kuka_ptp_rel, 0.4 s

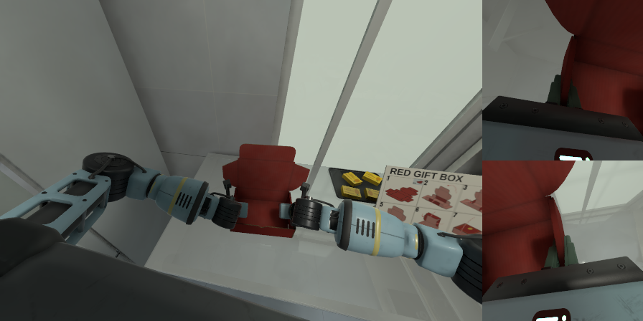R joints 78 28 -96 102 31 -69 80, 505 -80 34, 56 7 -83, 13 -99 0, 8. L joints 86 31 -110 110 26 -76 106, 477 138 29, 62 9 -78, 14 -99 -1, 9. Torso joints 502. Base. Head 14 40. Camera 115 20 596, 74 19 -65, 24 -97 0

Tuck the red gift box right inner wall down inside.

R: PTP_REL {A1 -1.86, A2 1.45, A3 -0.56, A4 0.42, A5 -6.13, A6 2.11, A7 1.95}
R: GRIP(5.3)
L: PTP_REL {A1 -0.04, A2 -0.22, A3 0.03, A4 -0.30, A5 0.13, A6 0.04, A7 -0.07}
L: GRIP(0.0)
